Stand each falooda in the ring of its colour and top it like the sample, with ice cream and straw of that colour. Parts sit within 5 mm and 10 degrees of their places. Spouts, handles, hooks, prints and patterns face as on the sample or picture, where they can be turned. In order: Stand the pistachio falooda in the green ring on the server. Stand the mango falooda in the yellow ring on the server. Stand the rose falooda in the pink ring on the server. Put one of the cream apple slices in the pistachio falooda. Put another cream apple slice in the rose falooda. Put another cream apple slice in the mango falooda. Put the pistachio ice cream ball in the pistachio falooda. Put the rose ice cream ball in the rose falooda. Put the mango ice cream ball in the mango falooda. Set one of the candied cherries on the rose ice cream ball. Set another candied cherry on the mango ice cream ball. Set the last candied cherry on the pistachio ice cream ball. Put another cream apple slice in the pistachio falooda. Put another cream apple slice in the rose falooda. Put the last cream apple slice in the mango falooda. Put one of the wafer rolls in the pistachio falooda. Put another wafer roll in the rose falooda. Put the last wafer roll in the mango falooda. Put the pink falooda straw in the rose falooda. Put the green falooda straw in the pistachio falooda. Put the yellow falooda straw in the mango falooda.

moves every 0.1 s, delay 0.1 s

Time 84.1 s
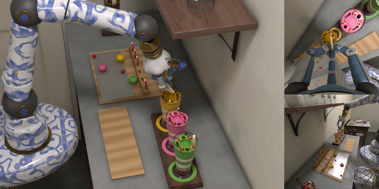C542 R519743530529595515415532458005t500491647i509507648m491506647e421671526

R525508462500519499500
R519512472499511500500
R512513486499504502500
R507513495498501505500
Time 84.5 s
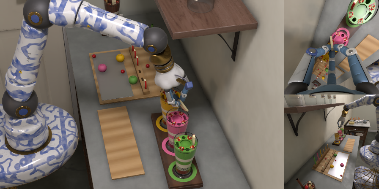C542 R528746516533594507407534483005t500491647i509507648m491506647e429674527

R505513499498500508500
R503509501499500506500
R502505501499500503500
Ri499497499m500498499
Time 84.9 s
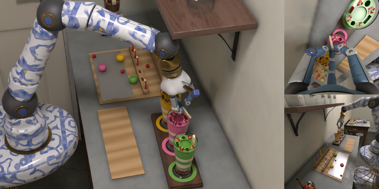C542 R531751513524597504404525484005t500491647i509507648m491506647e437677529

Ri500496499m500497499
Ri500495498m499496499
Ri499495498
Ri497494498m501497499
